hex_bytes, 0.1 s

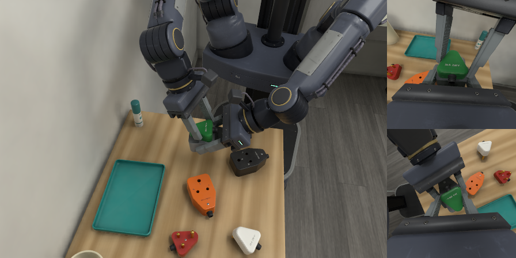R 24 547 483, 38 91 -16, -50 5 -87, 52. L 24 589 477, -80 60 6, 8 0 100, 60. Camera 708, 0 76 65, 100 0 0

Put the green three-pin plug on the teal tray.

81180F7CE8008008009EE8008008008008008008C3
